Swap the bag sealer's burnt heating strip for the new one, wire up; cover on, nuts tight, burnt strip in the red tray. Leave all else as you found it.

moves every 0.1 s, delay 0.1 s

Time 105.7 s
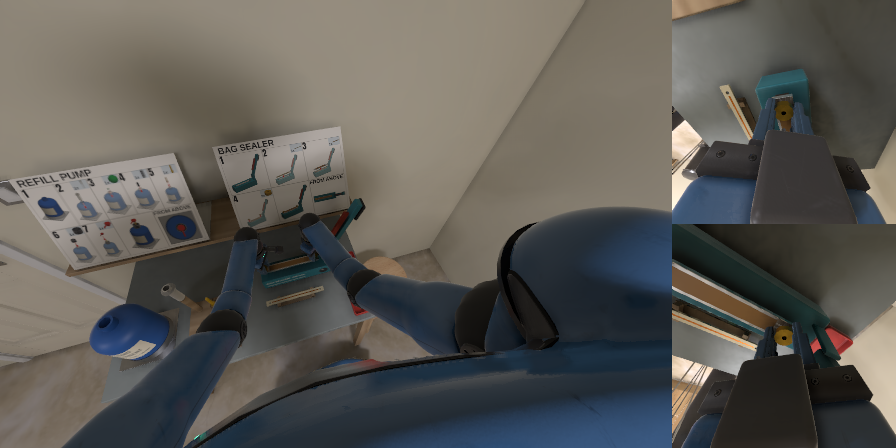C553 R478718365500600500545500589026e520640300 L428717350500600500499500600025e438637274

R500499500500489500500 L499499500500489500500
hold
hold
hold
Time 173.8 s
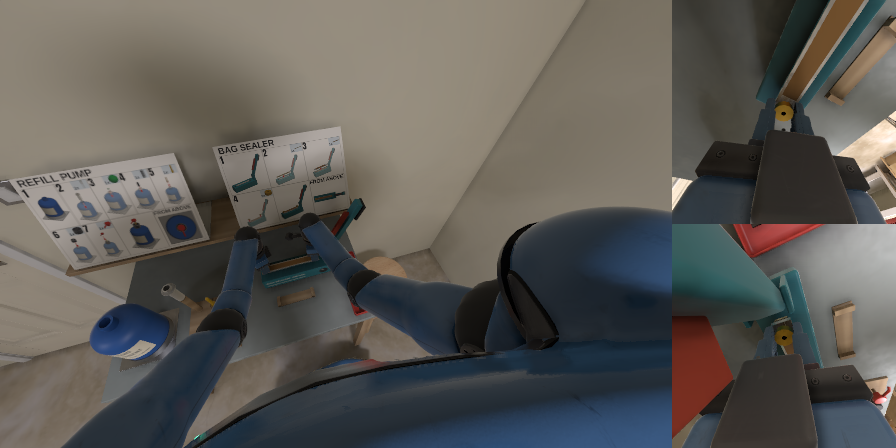C553 R478717365500600500508500400026e520640299 L428717350500600500553500415030e438636274

R500499500500500500500
hold
hold
hold
hold
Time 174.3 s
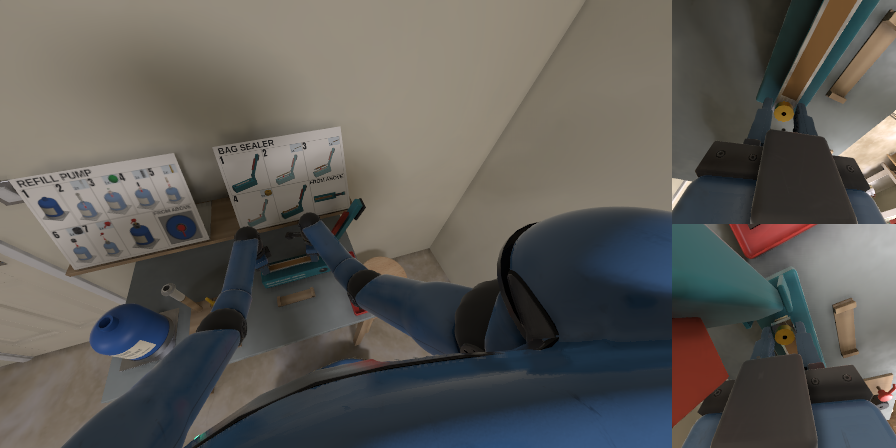C553 R478717365500600500507500400033e520640300 L428717350500600500551500414033e438636274

R500500500500477500500 L500499499500477500500
R500500500500454500500 L500499499500454500500
R500500500500447500500 L500500500500447500500
R500500499500447500500 L500500500500447500500
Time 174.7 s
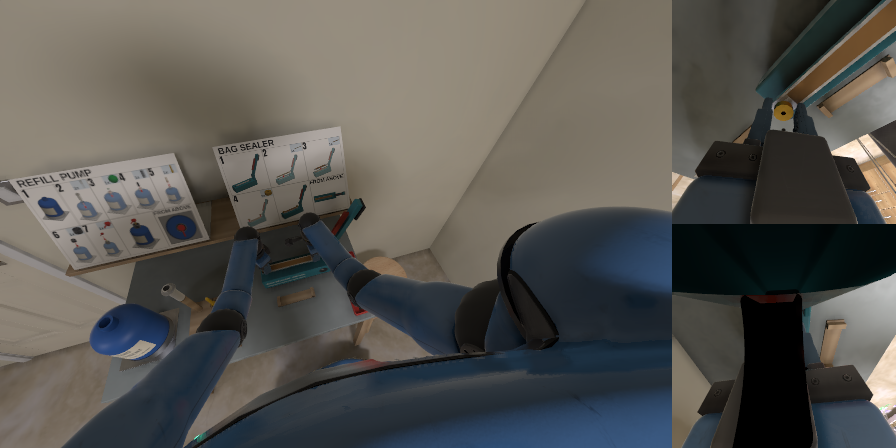C553 R478717365500600500550500413033e520640300 L428717350500600500584500445033e438637274

R500499500500447500500 L500500500500447500500
R500499500500447500500 L500500500500447500500
R500500500500447500500 L500499500500446500500
R501500499500447500500 L500499500500446500500
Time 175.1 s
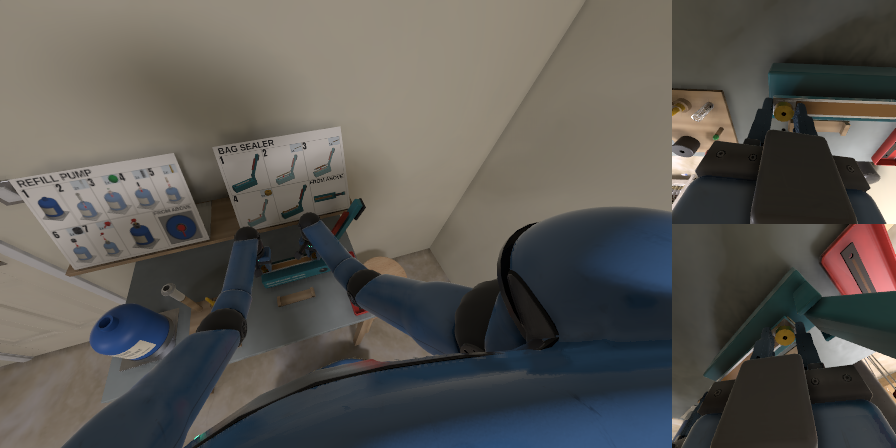C553 R478717365500600500597500477033e520640300 L428717350500600500597500524033e438636274

R500499500500446500500 L500500499500447500500
R500500500500446500500 L500500499500447500500
R500500500500447500500 L500500500500447500500
R500500499500447500500 L500499500500447500500
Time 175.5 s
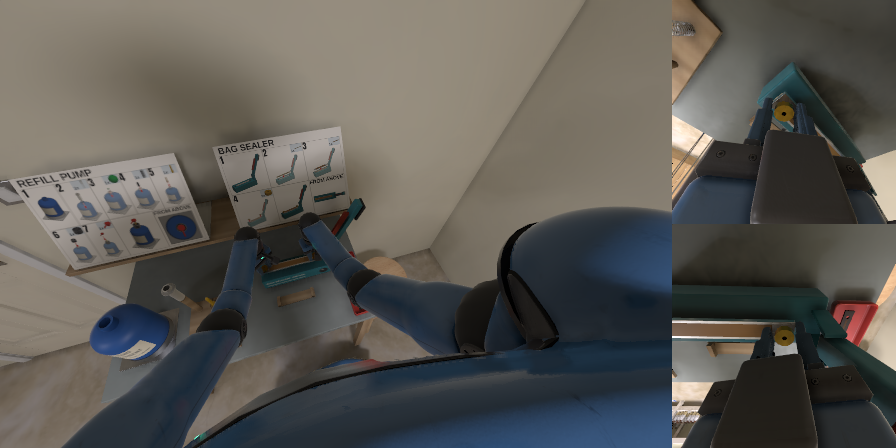C553 R478717365500600500583500556033e520640300 L428717350500600500548500587033e438637274

R500499500500447500500 L500499500500447500500
R500499500500450500500 L501500500500450500500
R500499500500469500500 L501500500501469500500
hold
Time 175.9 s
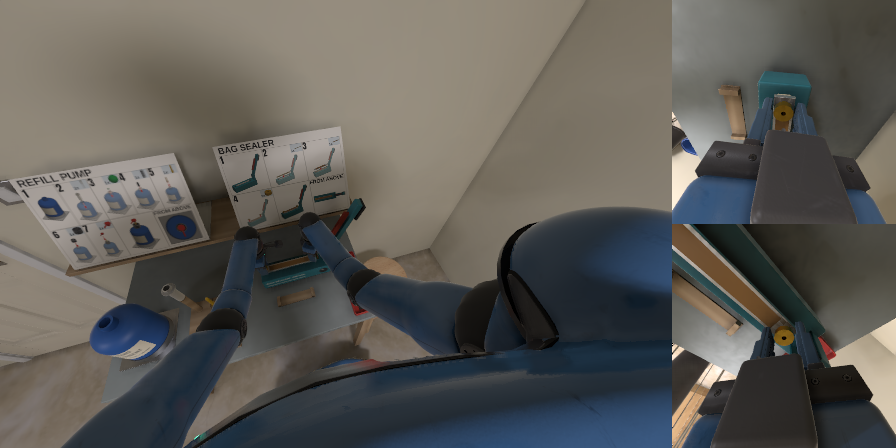C553 R478717365500600500522500598033e520640300 L428717350500600500476500597033e438636274

L500500499500499500500
R500500500500500500483 L500499500500500500483
hold
L500500500
